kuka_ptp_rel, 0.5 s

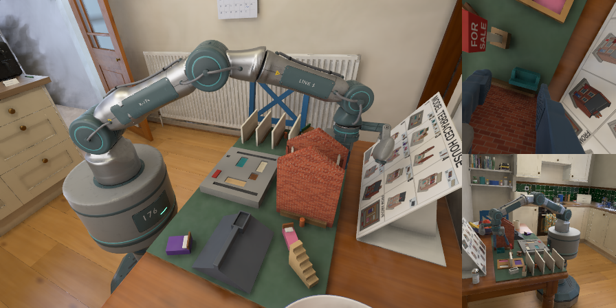R joints -31 60 52 -7 71 111, 671 346 827, 2 -12 -99, 98 20 -1, 78. Torso joints 87. Base. Camera 774 -278 1341, -52 63 -57, 81 58 -9

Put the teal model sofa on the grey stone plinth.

PTP_REL {A1 -0.12, A2 0.54, A3 0.40, A4 -0.06, A5 -0.91, A6 0.00}
